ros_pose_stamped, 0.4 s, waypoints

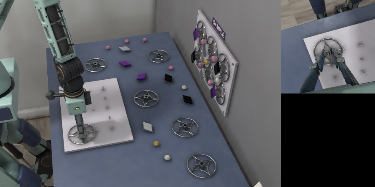R 307 -127 39, 0 0 -100, -1 100 0, 28. Base. Camera 339 -1037 1010, 15 73 -67, 98 -22 -1
pose: {position: {x: 0.3070, y: -0.1272, z: 0.0391}, orientation: {x: -0.005, y: 1.000, z: 0.000, w: 0.002}}
gripper: {position: 0.0284}
base: {forward: 0.0000, left: 0.0000, turn_left: 0.000}

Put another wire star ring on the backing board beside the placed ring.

pose: {position: {x: 0.3359, y: -0.1446, z: 0.0729}, orientation: {x: 0.000, y: 1.000, z: 0.000, w: 0.000}}
gripper: {position: 0.0335}
base: {forward: -0.0002, left: -0.0002, turn_left: 0.000}
